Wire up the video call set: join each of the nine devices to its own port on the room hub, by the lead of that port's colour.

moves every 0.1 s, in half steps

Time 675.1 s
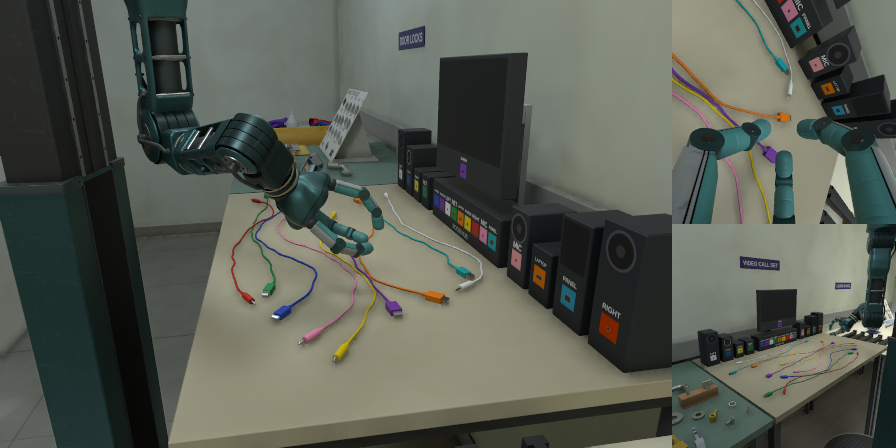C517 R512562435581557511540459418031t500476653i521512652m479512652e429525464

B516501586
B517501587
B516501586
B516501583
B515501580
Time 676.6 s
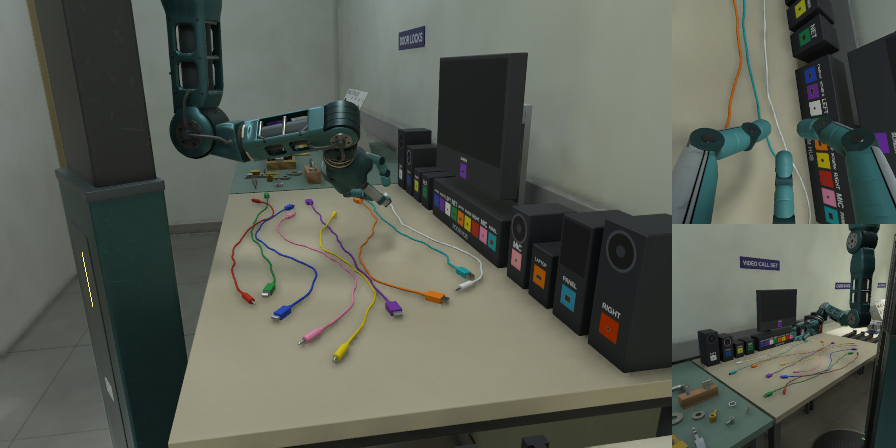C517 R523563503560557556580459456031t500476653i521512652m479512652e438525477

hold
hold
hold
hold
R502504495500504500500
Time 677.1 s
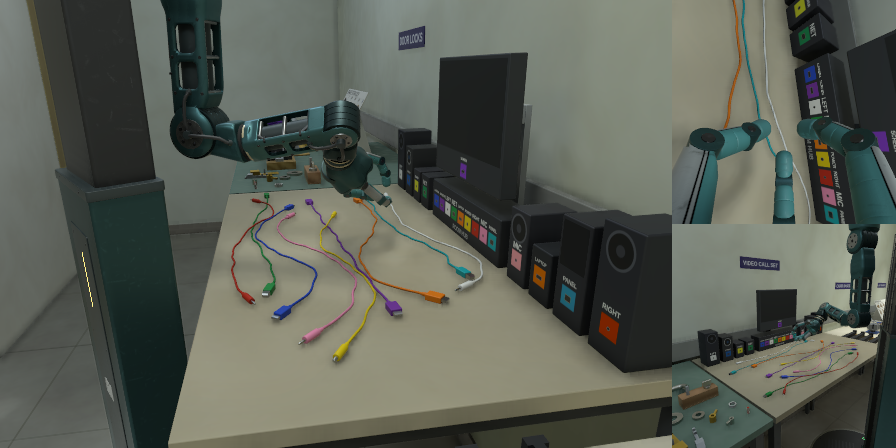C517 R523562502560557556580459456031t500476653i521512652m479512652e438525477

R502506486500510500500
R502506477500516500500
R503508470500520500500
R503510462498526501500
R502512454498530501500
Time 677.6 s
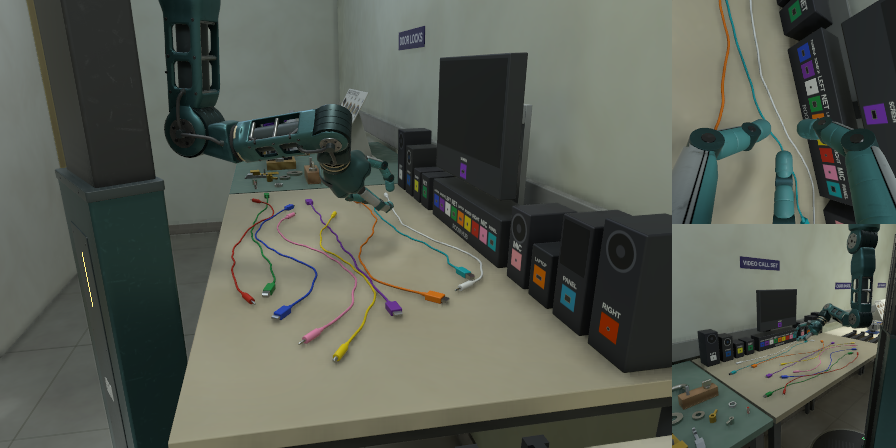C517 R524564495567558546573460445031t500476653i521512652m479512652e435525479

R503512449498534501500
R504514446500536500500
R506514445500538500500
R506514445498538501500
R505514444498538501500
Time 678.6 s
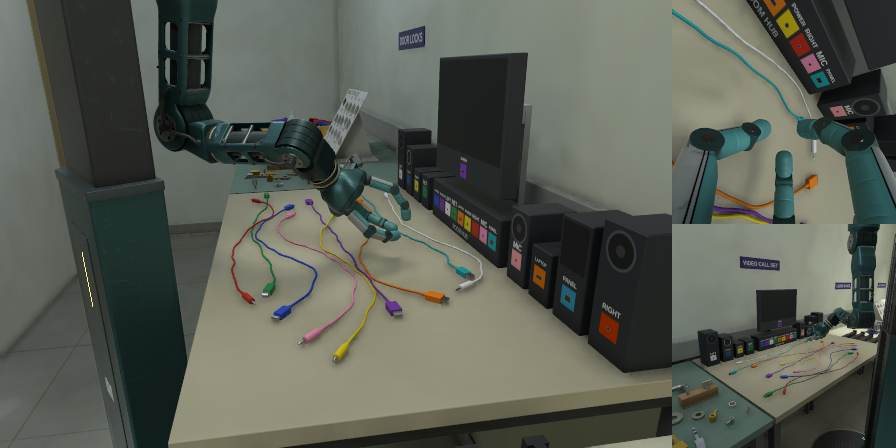C517 R527570465581559495524459412031t500476653i521512652m479512652e428523486

R504514442500538500500
R504512442500536500500
R504514442500536500500
R504516442500536500500
R504516442498536501500
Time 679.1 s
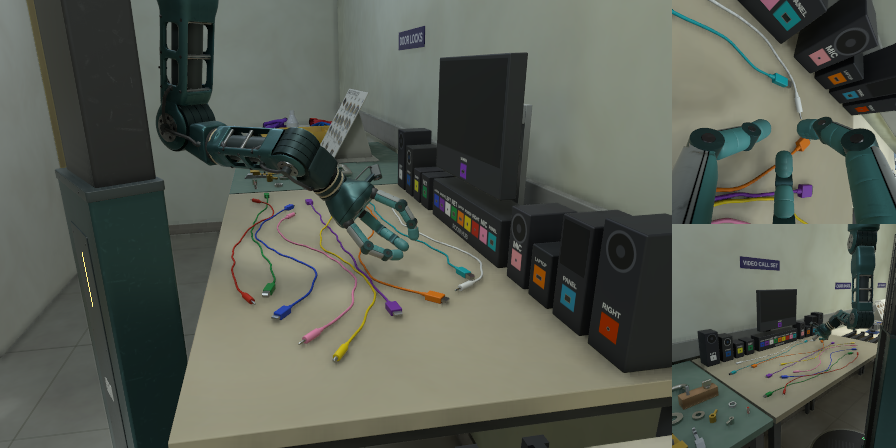C517 R528573449575559469494460409031t500476653i521512652m479512652e429523486

R503516445498534501500
R503514452500530500500
R502512459500526500500
R500510469500520500500
R501508479499514498500
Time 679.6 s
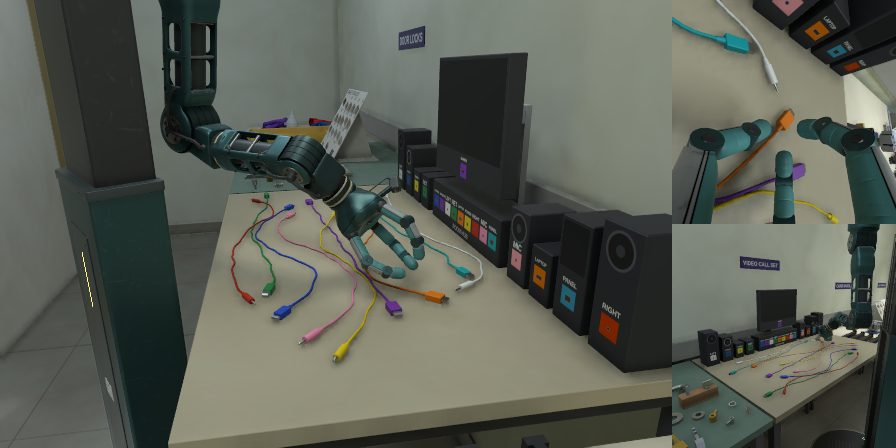C517 R528576436564559451471460413031t500476653i521512652m479512652e432524485

R501504488
R500502496500502500500
hold
hold
R512506492500496500500
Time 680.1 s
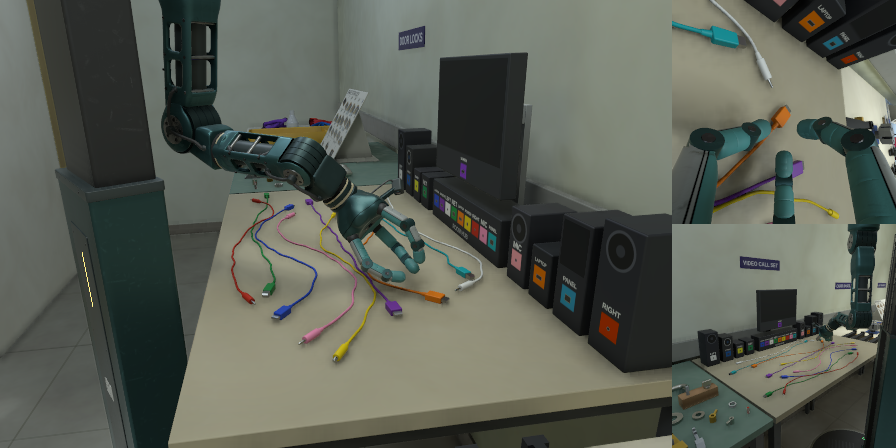C517 R528576434563559449468460414031t500476653i521512652m479512652e432524485

R522510482500494500500
R528516475500494500500
R529520477500494500500
R524522481
R518524487
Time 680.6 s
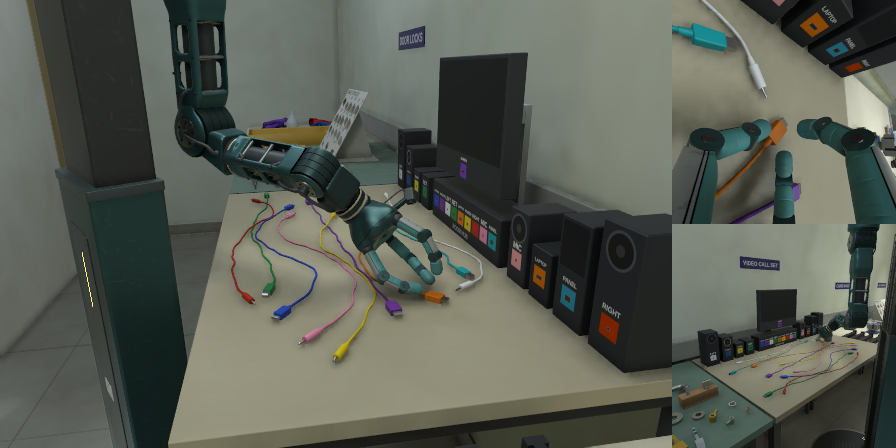C517 R535580429565559452472459413031t500476653i521512652m479512652e440526480

R512522492
R506518495
R502512499
hold
hold
Rt500505500i496498500m504498500
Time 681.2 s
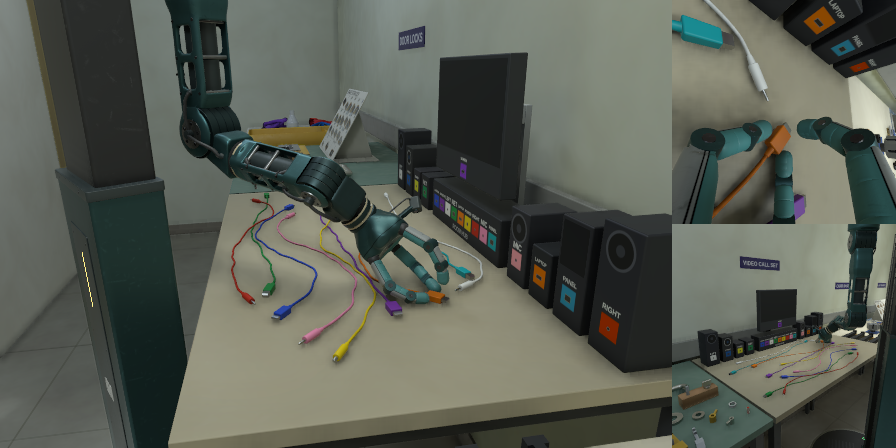C517 R536583428565558452472460413030t500477652i521512652m480512652e442526478

hold
Rt500505500i496497500m504498500
R500504500t500505500i496497500m504498500
Rt500499500i496497500m499500500
Rt500503498i497498498m503498498
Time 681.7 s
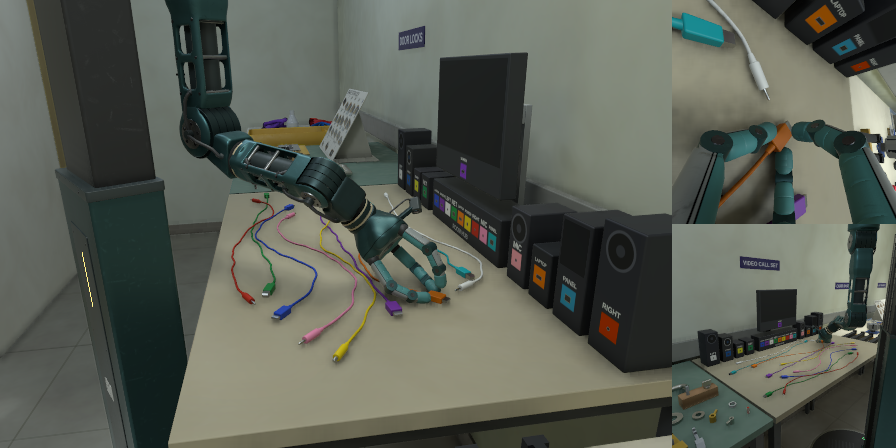C517 R536583428565559452472459413019t500482653i515508653m483510653e442526478

Rt500508496i492495495m510494495
Rt500514494i487492492m516491492
Rt500512495i490494494
Rt500507497i499500500m509495496
Rt500505498i505503503m508496497
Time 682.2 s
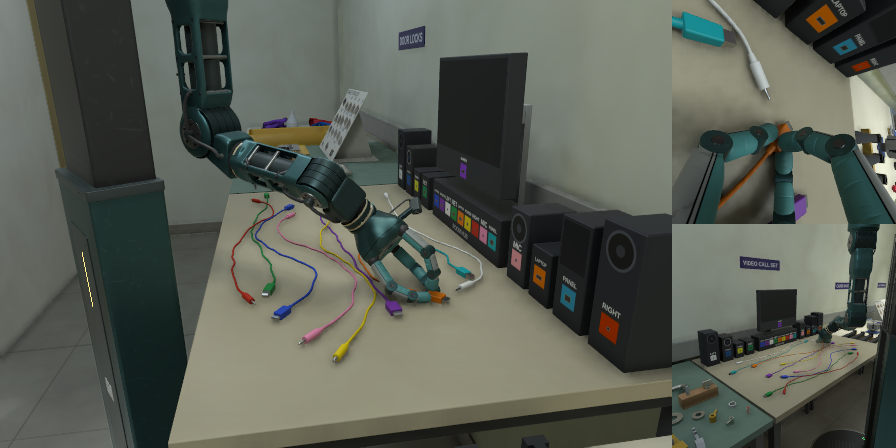C517 R536584428565559452472460413008t500484652i503502645m484509652e442526478

hold
hold
R500496500
R500488500
R498480501
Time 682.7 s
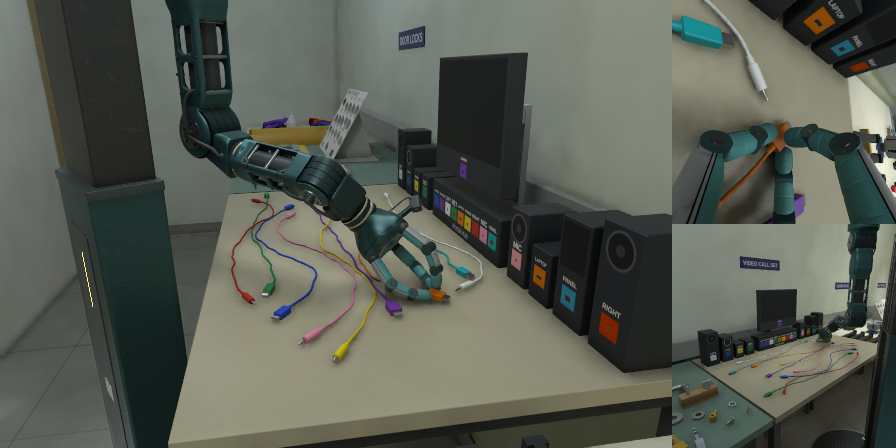C517 R536583428565559452472459413013t500483652i508505649m484509652e442526478

R496474504
R494472505
R496474504
R498484501
hold
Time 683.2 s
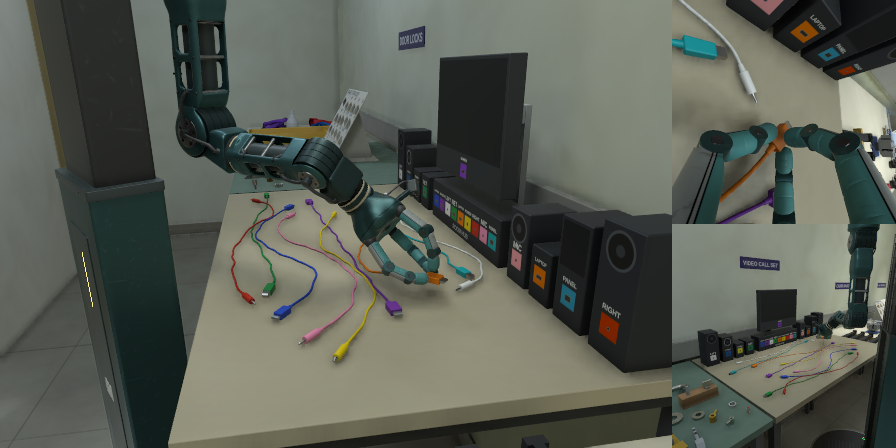C517 R535576429565559452472460413013t500483652i508505649m484509652e440526480

R500502500
hold
R500502500
R504496498500494500500
R512488496500490500500
R519480493499484498500
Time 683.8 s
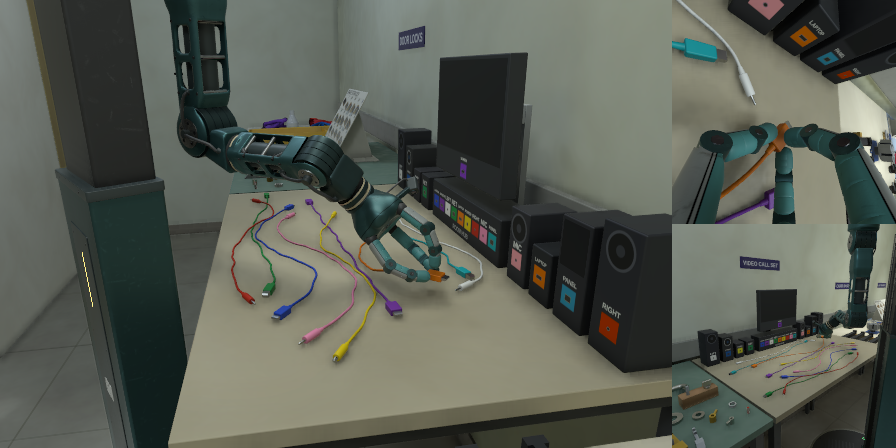C517 R536574429567559454475460412013t500483652i508505649m484509652e441526479

R523476488499480498500
R529470486499474498500
R531466486499470498500
R529466487500472500500
R527468486500474500500
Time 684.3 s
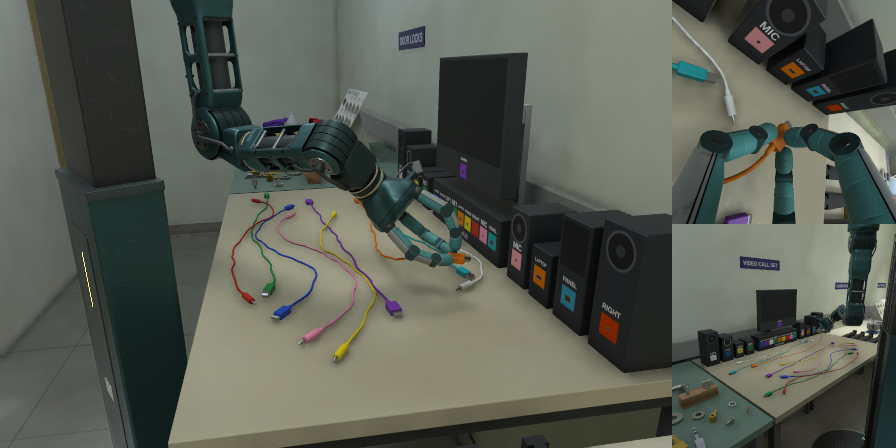C517 R543566426576557470495459409013t500483652i508505649m484509652e450526472

R524474490499478498500
R517482494499484498500
R509490495500492500500
hold
hold
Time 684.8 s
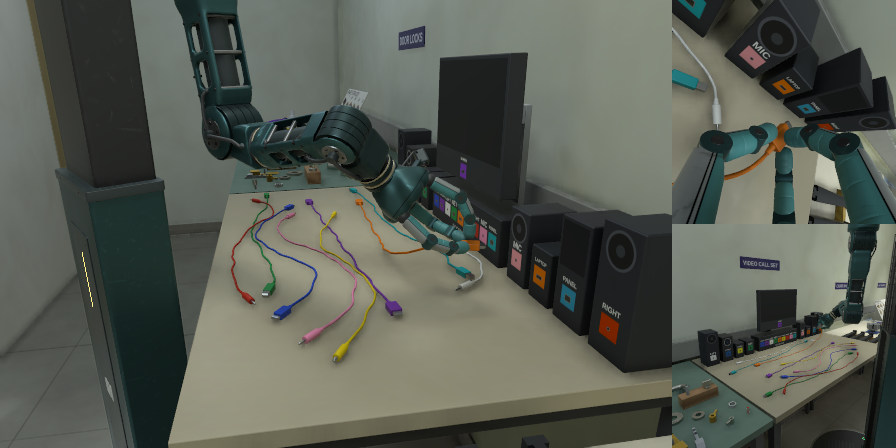C517 R547561425580557480506459409013t500483652i508505649m484509652e455525466

hold
hold
hold
Re500506500
Re502514499
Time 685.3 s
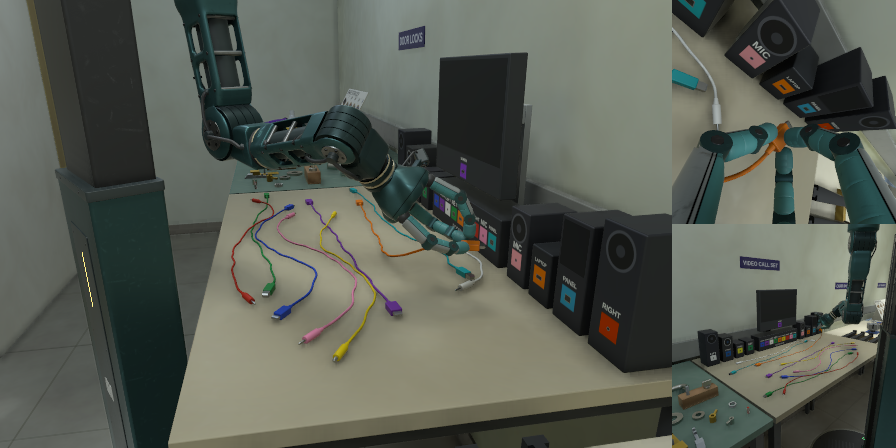C517 R547561425580557480506459409013t500483652i508505649m484509652e455525466

R501500502e502522499
Re503528496
R500500500e504534496
R500500500500498500500e504538496
Re506538495
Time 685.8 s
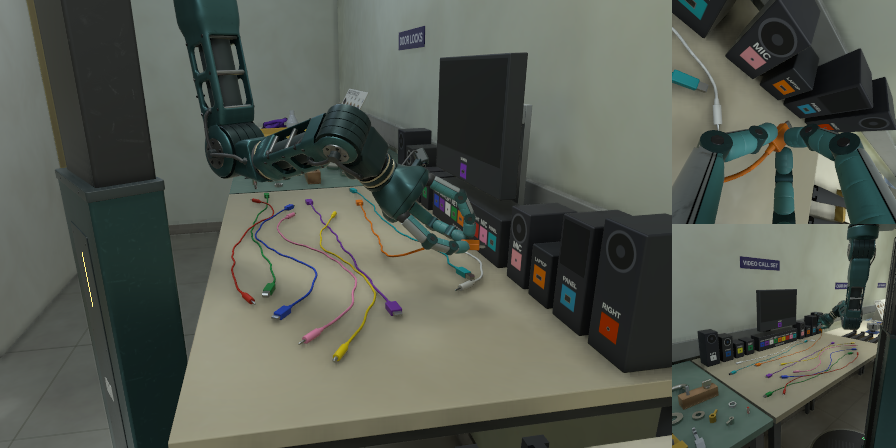C517 R547561425580557480507459409013t500483652i508505649m484509652e456533466

Re506538495
R500502500e507540492
Re507540492
Re507534492
Re507528492
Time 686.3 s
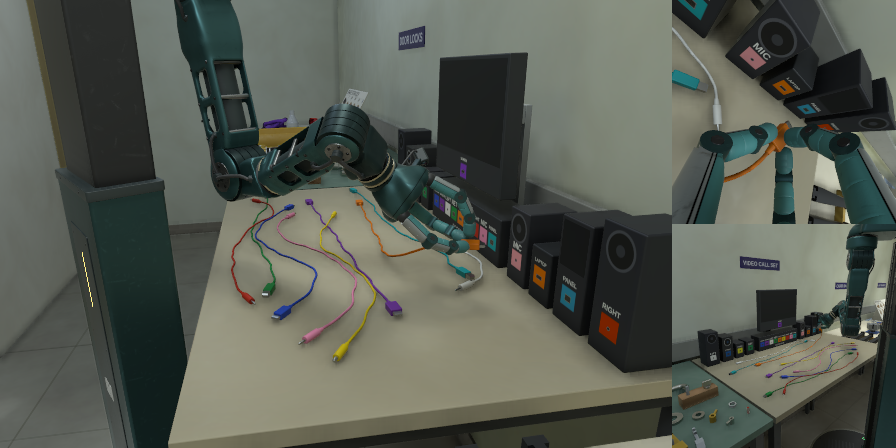C517 R547561425580557480507459409013t500483652i508505649m484509652e458543464

R500504500e506522495
Re504516496
R500504500
hold
hold
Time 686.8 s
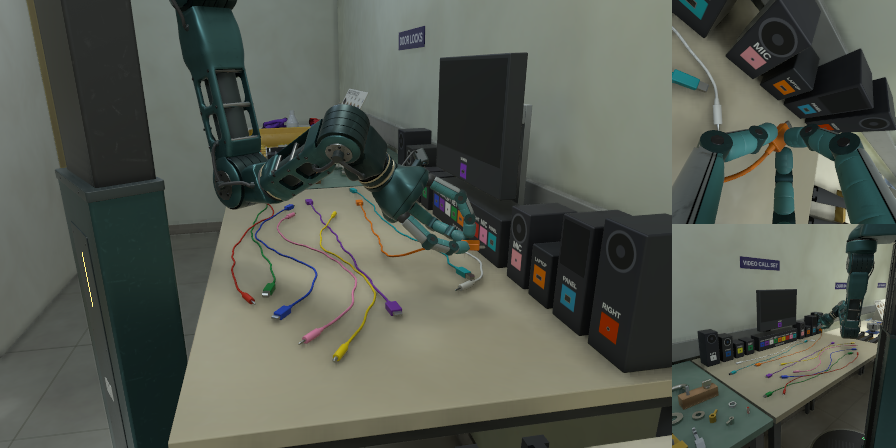C517 R547561425580557480507459409013t500483652i508505649m484509652e459546463

R507506496500494500500
R512510494500488500500
R520514490500482500500
R525518487501478502500
R531520486501472502500
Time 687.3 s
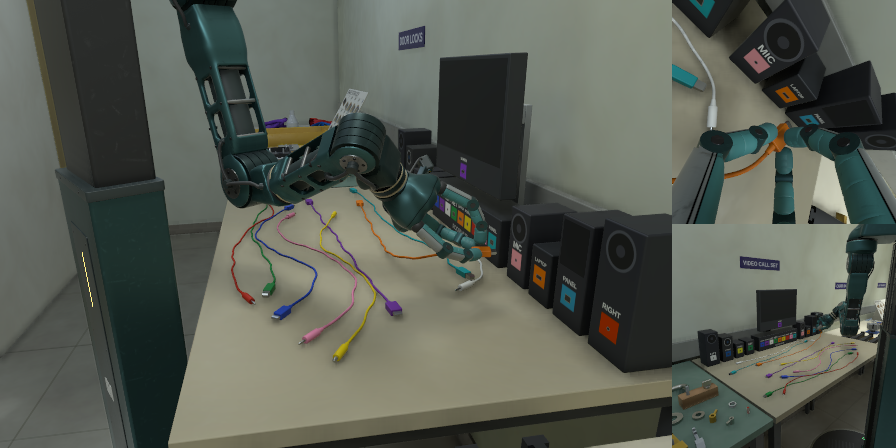C517 R551564423581557490518459411013t500483652i508505649m484509652e463544458

R535522485499468503500
R535522485499468503500
R533522486501472502500
R532528493501482502500m509496496
R534532501498490501500m509496496
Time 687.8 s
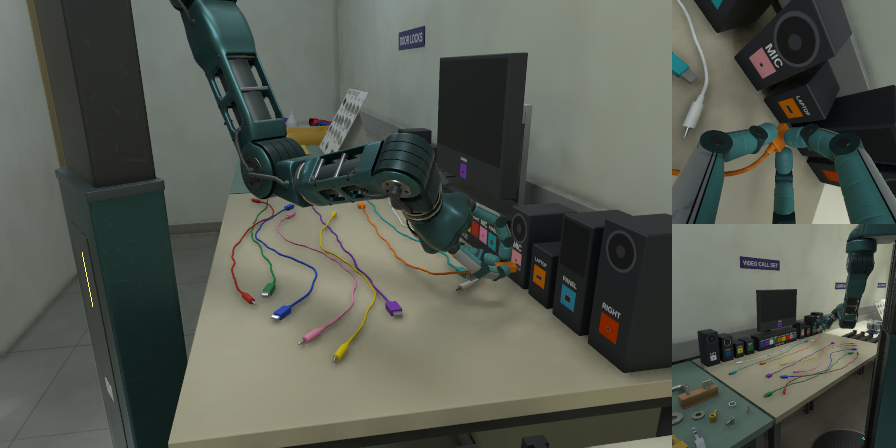C517 R561570420580558511541460418013t500483652i508505649m484509652e475538446

R531530504m509496496
R524522503500500500500t500507497i499499499m511495495
R514512502t500505498i501500500m509496496
R505506502m509496496
Rm509496496
Rm509496496
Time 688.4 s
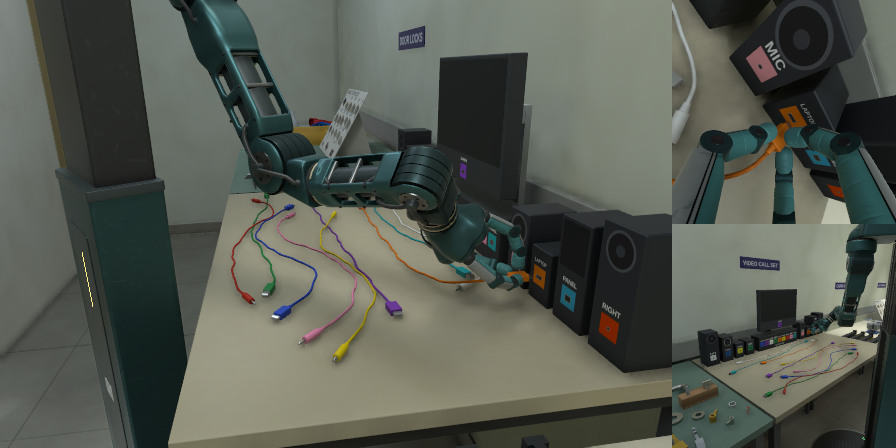C517 R566574421580558512541459418013t500483653i508505648m484509652e478536445

hold
R505506502
R513508503499500503500
R517506503
R516504501
R514502502
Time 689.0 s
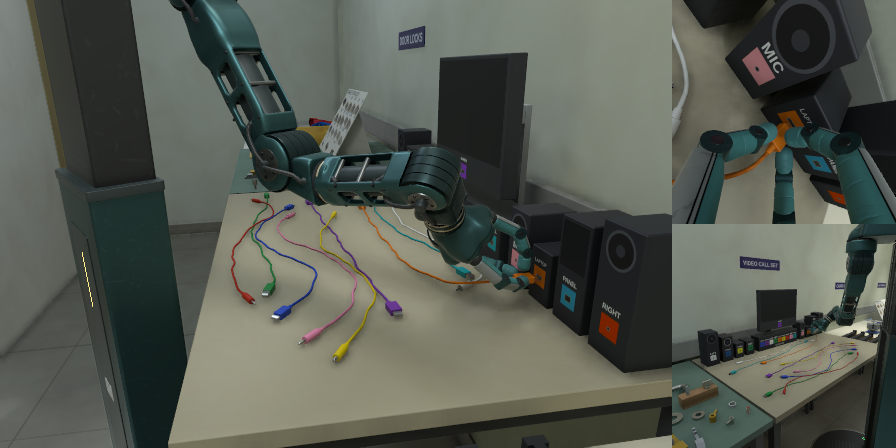C517 R568575422580559511542460419013t500483653i509505648m484509652e480534445

R513502503
hold
Rt500506497m508496496
Rt500507496i498499499m510495495
Rt500509496i496498498m512494494
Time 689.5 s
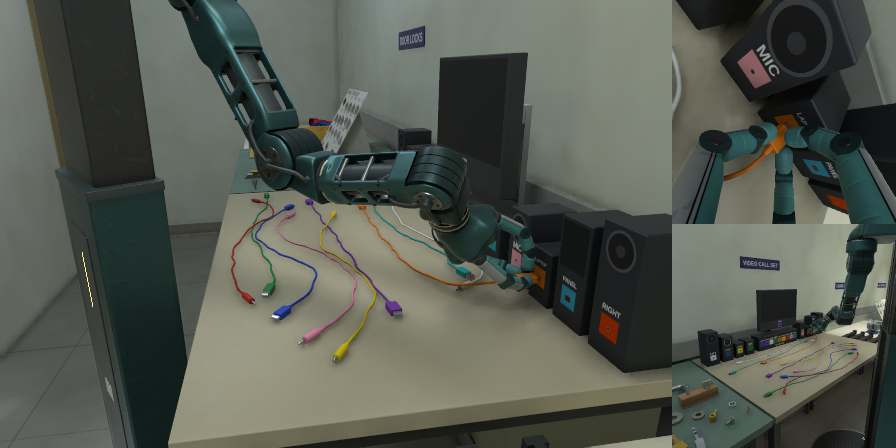C517 R570575422580559511542460419012t500483652i508504648m484509652e481534444

R503502501t500513494i492495495m516492491
R507502501t500522488i483490488m527485482
R511502504t500531479i475486477m537479468
R514502502t500531479i481489482m538479467
R517502503i491495492m537479468
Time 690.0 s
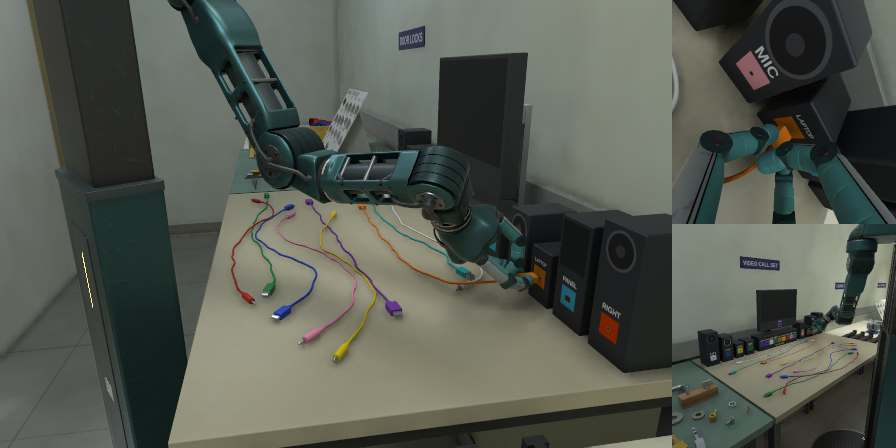C517 R571575422579560511542460418017t500485651i483490628m485509651e482533444

R520502504t500531480i501501505
R522502504t500530481i503502507m537479470
R524502503
R524502503t500528483i505503507m534480475
Rt500525486i508505509m530483480
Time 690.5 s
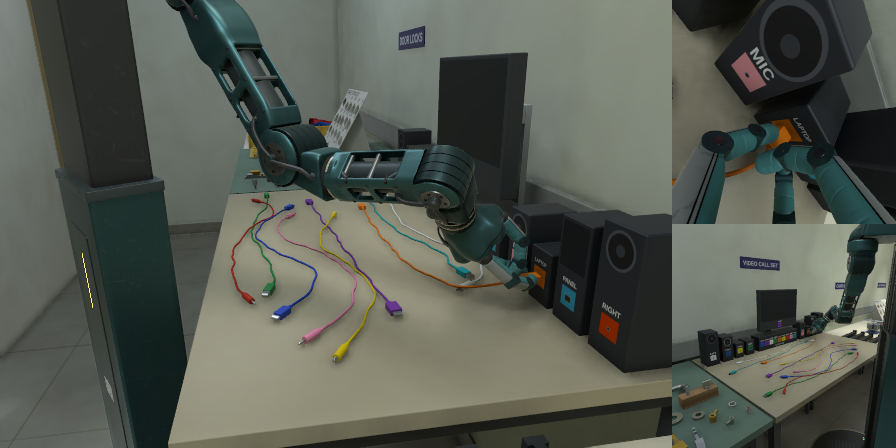C517 R572575422579560511542460418018t500485652i483490630m485509651e484532444

R522502504500498496500t500520491i514508514m524486487
Rt500515494i518510517m518489492
Rt500512495i518511516m515491494
Rt500510496i520511517m513493495
R518506504t500508497i521512517m510494496
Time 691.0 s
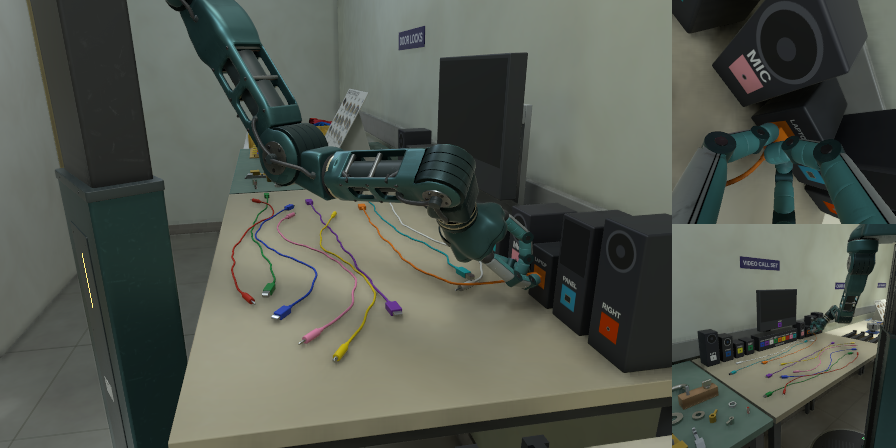C517 R572574422579560512542460419014t500485653i490494637m484509653e484532444

R508508503t500506498i518511514m509495497
R504508503i519511514m508496498
R498508501t500505498m507496497
R493508499m507496497
Rt500504498i505503502
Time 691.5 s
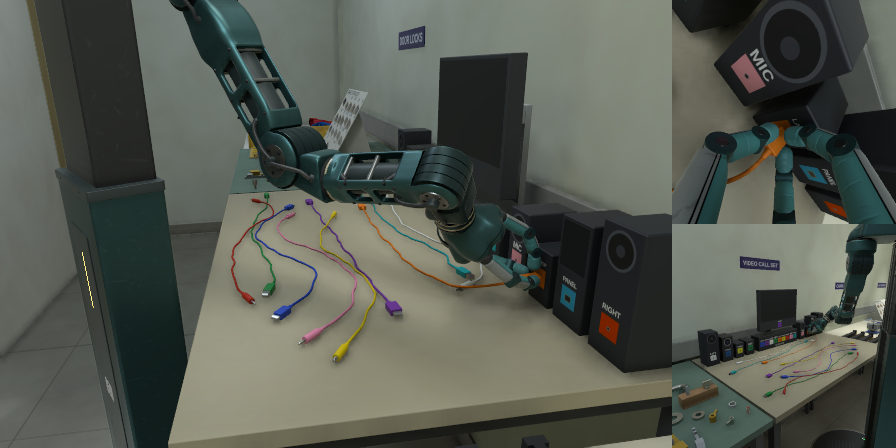C517 R572574422580559512542459419013t500485654i508505651m483510654e483533444

hold
Rm507496497
hold
Rt500502499m504498498
R498506501t500501500m501500500
R494506501t500499500m499500500
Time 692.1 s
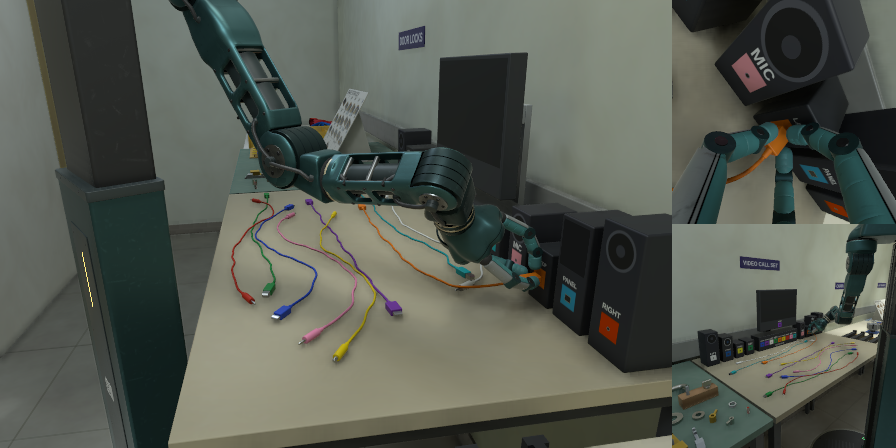C517 R572575422580559512542459419015t500484654i510506652m482510654e483533444

R486508498t500498500i501501500m499501500
R478508496t500498500i502501500m498501500
R478506496500502500500t500497500i503502500
R483506497t500493499i508505500m495503499
R492504502i508505501m497501499
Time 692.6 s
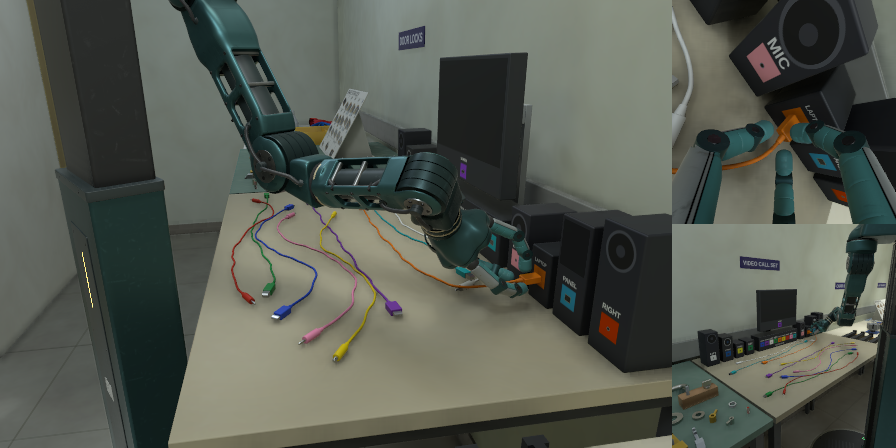C517 R567576422580559511541460418027t500478653i516509651m478512654e479535445

R498502501t500497499m499500498
hold
Rm501499499
R497496499t500502499i498499499m503498499
R492484497t500507498i493496497m508495497
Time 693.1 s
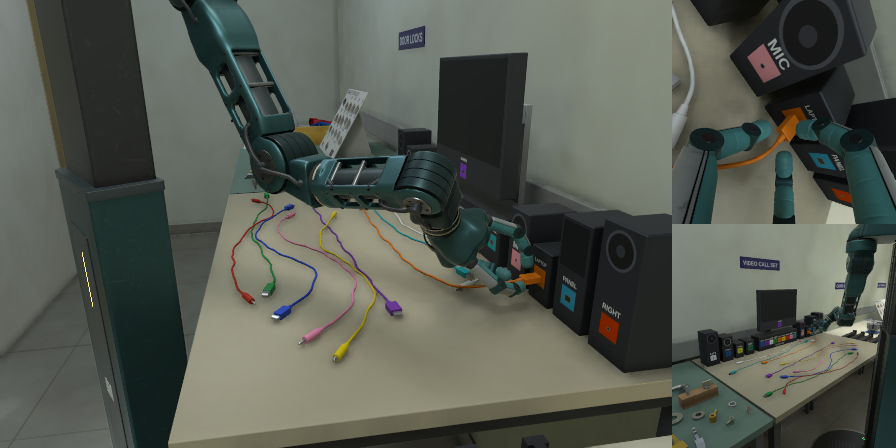C517 R566575422580559511541460418028t500477652i519511652m480511652e479535445

R485470496t500501500i499500500m501499500
R476458497t500505499i494497498m506497498
R470458504500508500500t500498501i503502502m498501502
R470472520498522501500
R468486534498532501500
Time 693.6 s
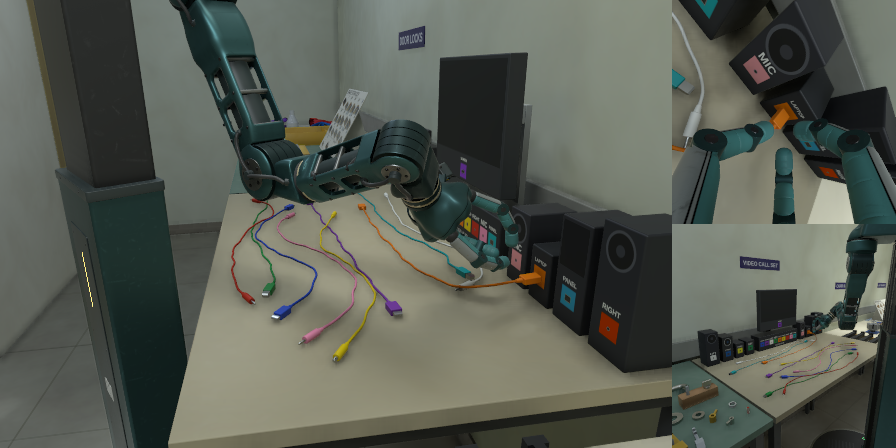C517 R560566423580560502533459415025t500479652i518510652m482510653e474539449

R466494544498536501500
R463496546500538500500
R462500544500540500500
R465506542498540501500
R470510542498538501500
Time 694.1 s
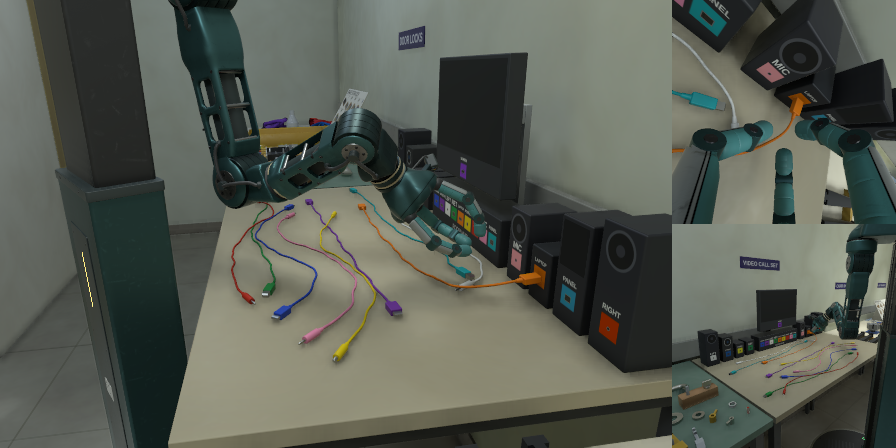C517 R550566434575560474502458409026t500478652i519511653m482510653e458547467

R477512543498538501500
R484514544500540500500
R492516547500540500500
R500520549500538500500
R504522552500538500500
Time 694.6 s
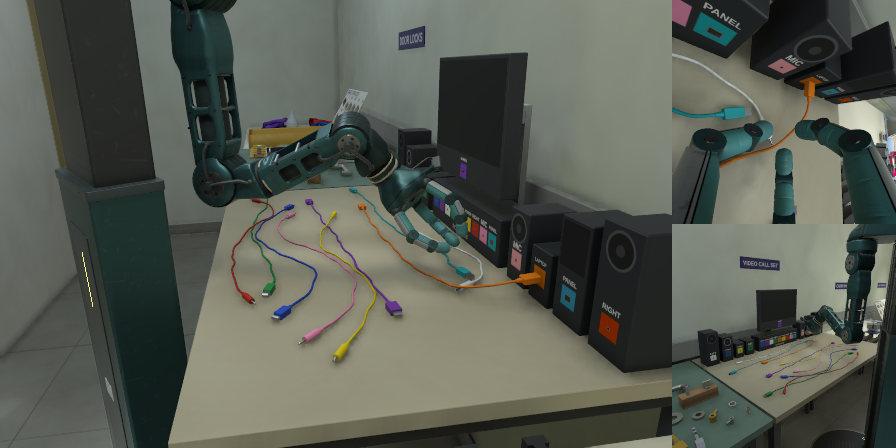C517 R547569445561560449470457415026t500478652i519511653m482510653e447548475

R506524553502538499500
R508526552501538497500
R509526549501538497500
R508524547501536497500
R509520540501532497500
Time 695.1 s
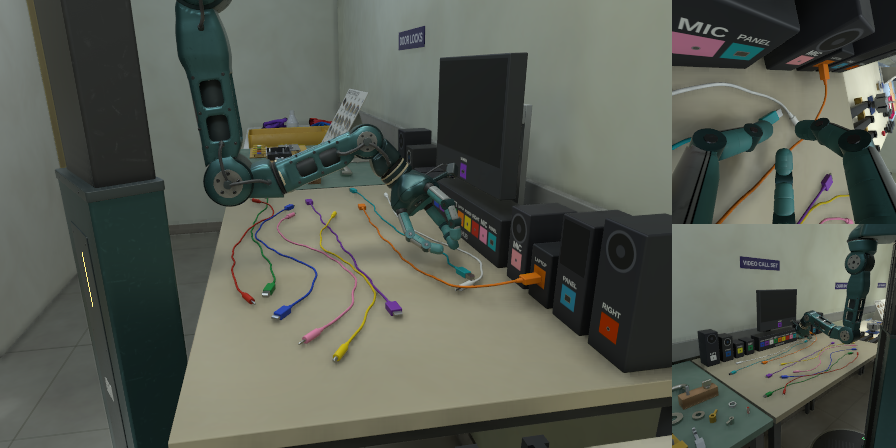C517 R549575457542559431443458429026t500478652i519511653m482510653e450548476

R507518532499524498500
R505514524501518497500
R502508517501512497500
R500504509
hold
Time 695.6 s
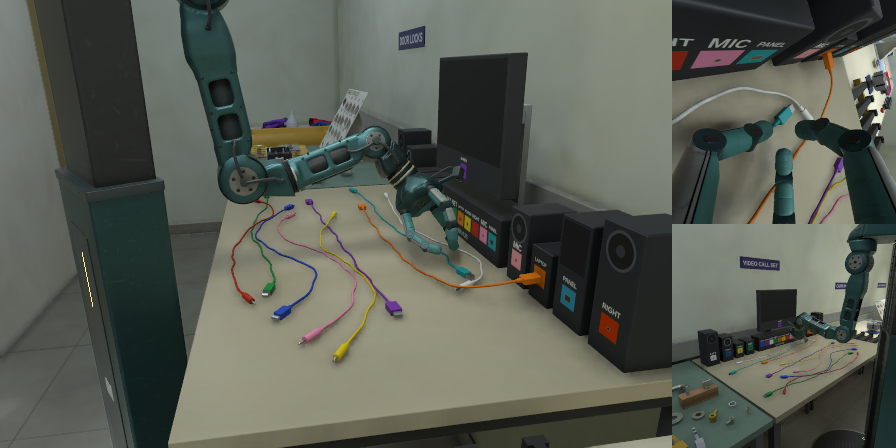C517 R549577462534559426434459437026t500478652i519511653m482510653e455548478

hold
R506506486
R513512473
R518516464
R519518461
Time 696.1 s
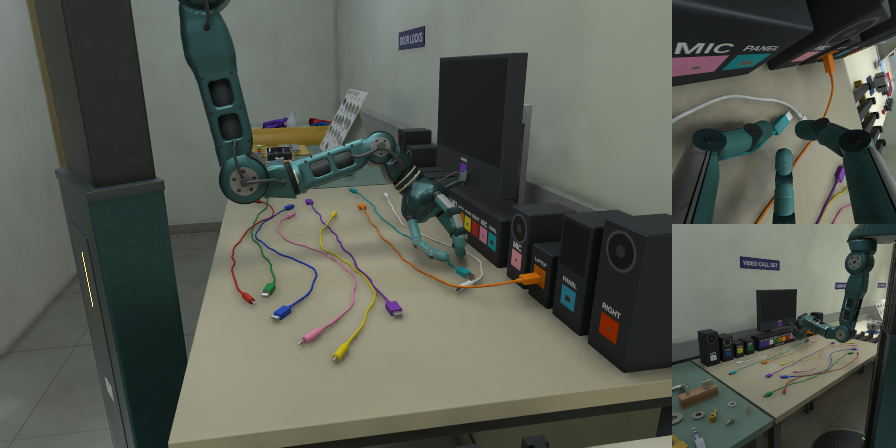C517 R552579456534559427434459437026t500478652i519511653m482510653e456547477

R515520468
R512524474
R505524484
R503520492
hold
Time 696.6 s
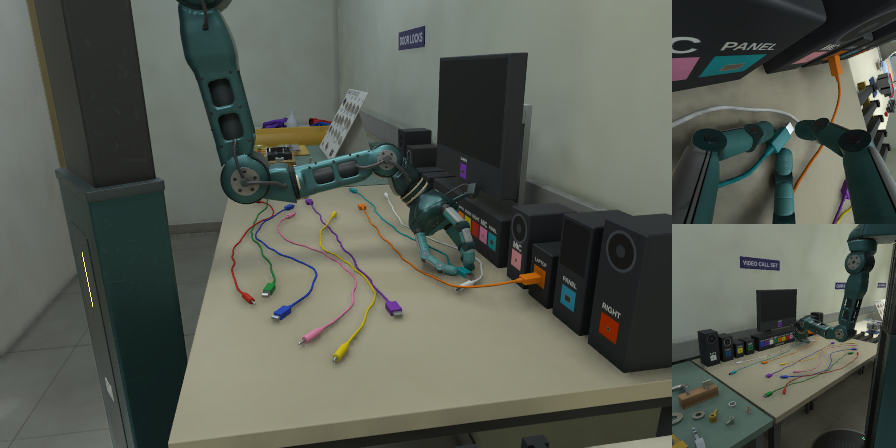C517 R555583452535558427434459437025t500480652i519511653m482510653e458547477

R500508500
Rm499501500
Rt500498501m498501500
Rt500501501i497498500m502499500
Rt500503501i495497500m504498500
Rt500504501
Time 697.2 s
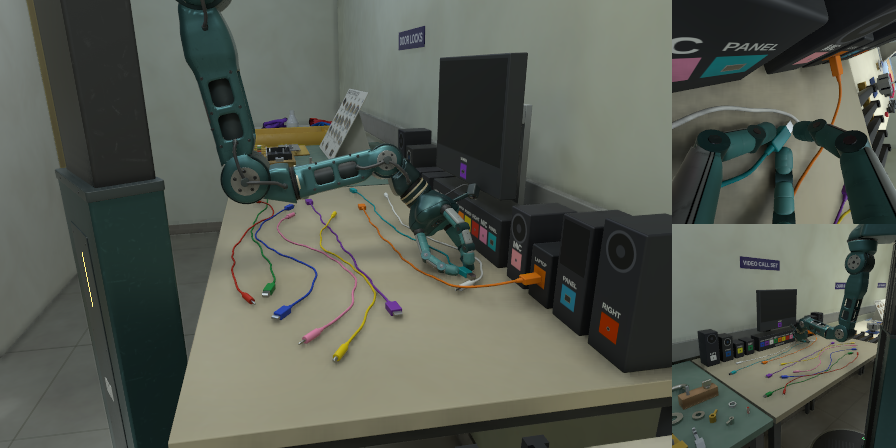C517 R555584452535558427434460437019t500483652i516509653m485509652e458547477

Rt500504500i495497500m504498500
R497506499t500500499i498499499m501499499
Rt500505497i493496496m508496496
Rt500510495i487493492m514492492
Rt500513494i485491491m517490490
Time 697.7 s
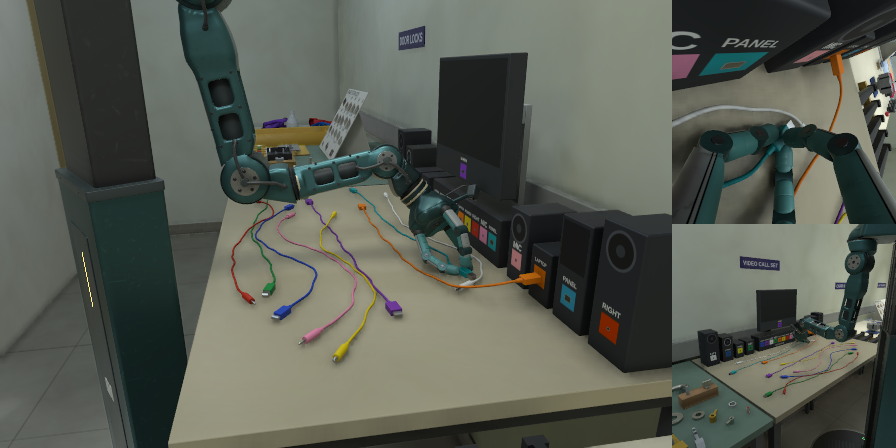C517 R555584451534559427434460437009t500485651i507504649m487508652e458547477

Rt500510495i492496495m513492492
Rt500506498i503502502m508495496
Rt500505498i506503504m507496497
Rt500506497i503502502m509495495
Rt500508496i499499499m511494494
R500502500t500510495i495497496m514492492
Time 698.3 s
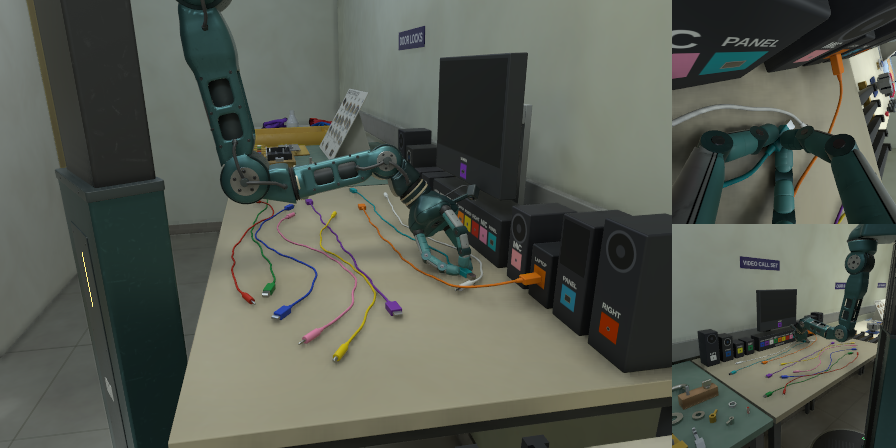C517 R554584451534559427434459437007t500485652i504502647m487508652e457547477

R500496500t500512494i494497496m515491491
R500486500t500510495i498499498m513492492
R500474504t500506498i505503503m508495496
R498466505t500507497i504502503m510494495
R493466495500492500500t500505498i506503504m506496497
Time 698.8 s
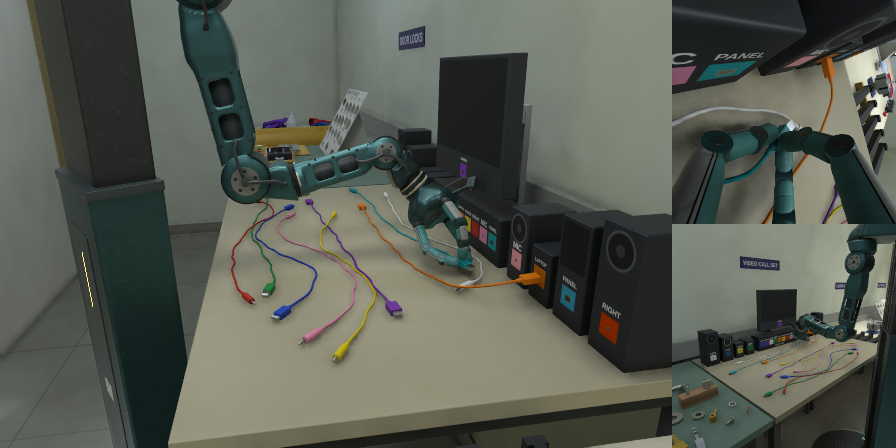C517 R554579452534559427434459437006t500485652i503502647m487508652e458547477

R487472478501484502500i503502502
R482480460501476502500
R480484447501468502500
R477488442501464502500
R479488441500464500500
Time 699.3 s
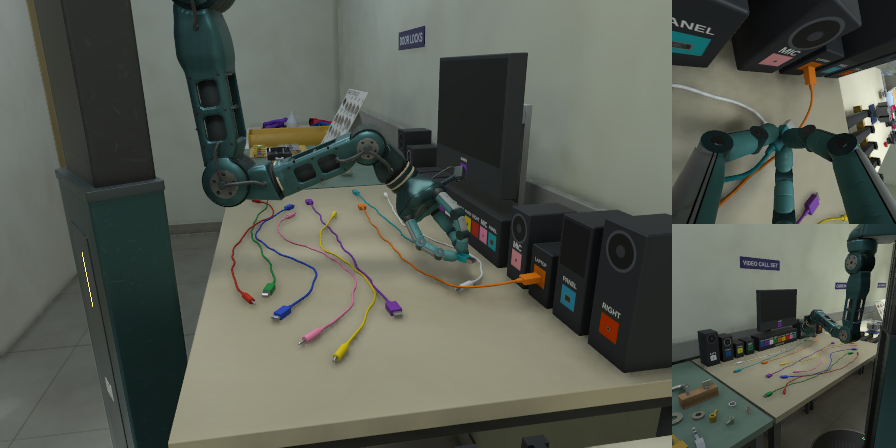C517 R550573442549560437451460423009t500485652i506504648m487508652e450548475

R479488441498464501500
R480490443498464501500
R483492448499466498500
R486492454499470498500
R486496464500476500500
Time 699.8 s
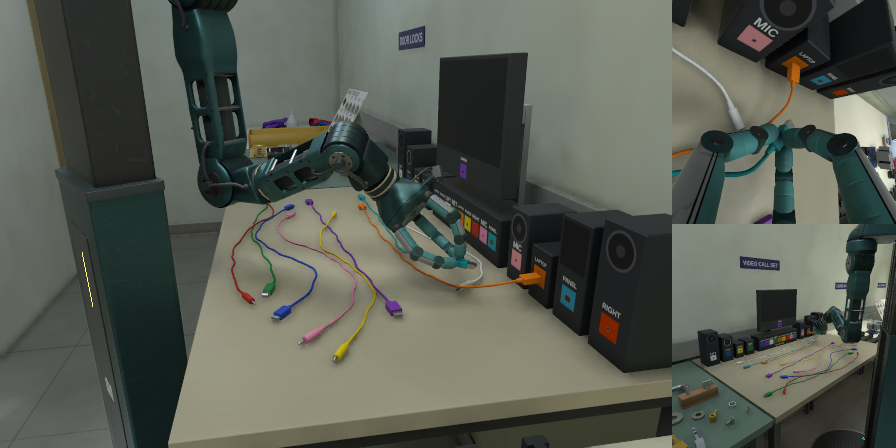C517 R546571430566560454475460412009t500485652i506504648m487508652e450548473

R488496472500482500500
R495500485500490500500
hold
R500502500
hold
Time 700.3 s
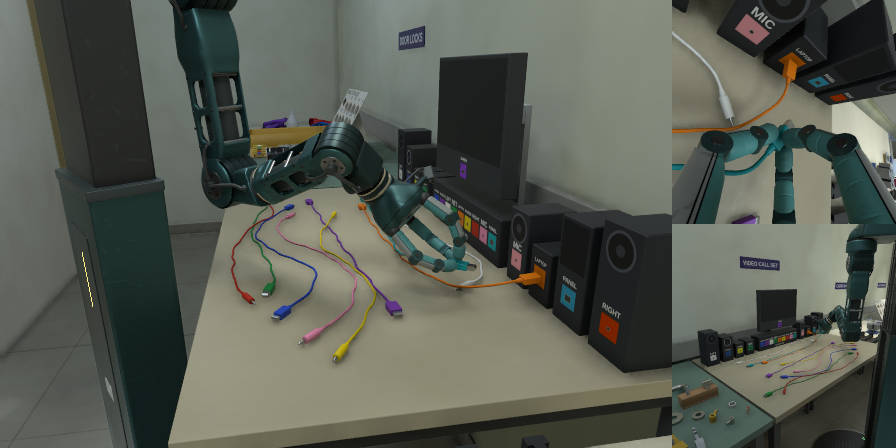C517 R544570425571560462485460410009t500485652i506504648m487508652e452548471

R500500500
Re504508498
Re504518496
Re508526494
Re508528494
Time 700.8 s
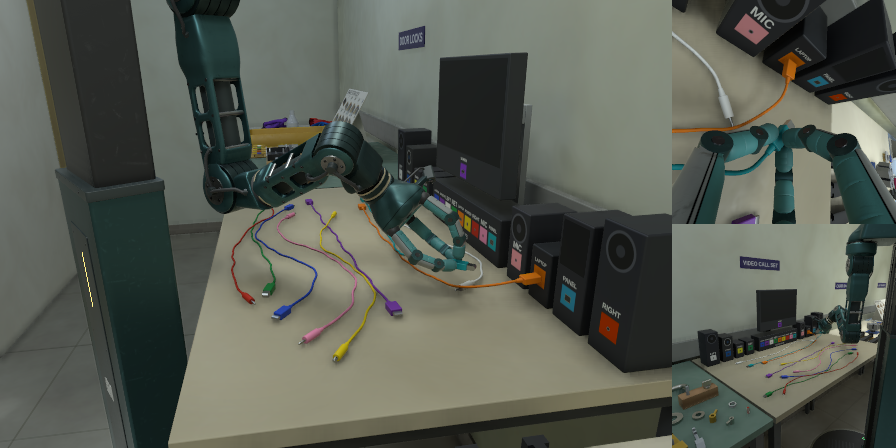C517 R544569425570560461485460410009t500485652i506504648m487508652e452551470

Re508528494
R500502500e506522495
Re504512496
hold
hold
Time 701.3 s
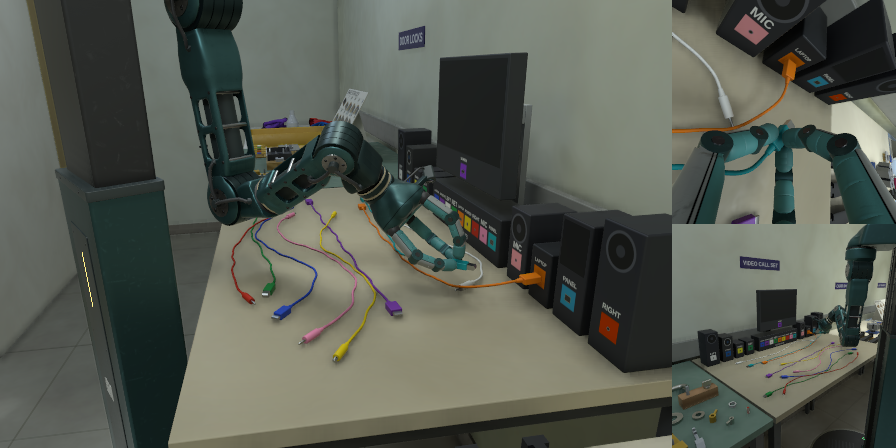C517 R544569425570560461485460410009t500485652i506504648m487508652e454555469

hold
R504502491499494498500
R509500482499486498500
R511498472499482498500
R513494464498478496500
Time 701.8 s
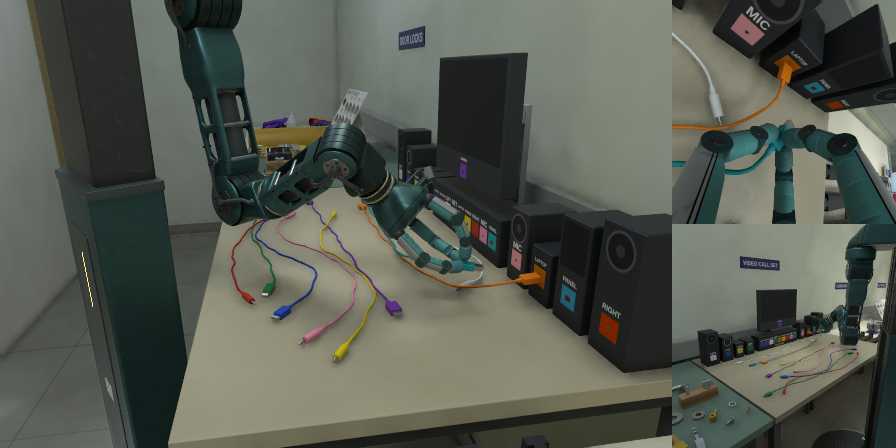C517 R546569421575558468493459409009t500484652i506504648m487508652e457555466

R517494458498472496500
R521492453497468495500
R529494452497466495500
R537500452496466497500
R541506452496464497500
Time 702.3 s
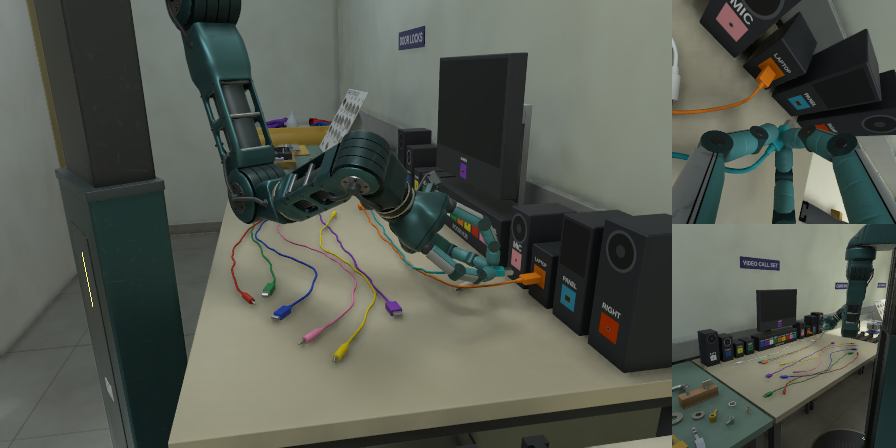C517 R554567410583555491519457412009t500484652i506504648m487508652e467549450

R541512452498466496500
R537514457499468498500t500507497i498499499m507494496
R530516467499470503500t500508496i497498498m509493495
R529520481499476507500t500510495i495497497m511492493
R529526495501484511500t500511495i495497497m513491493
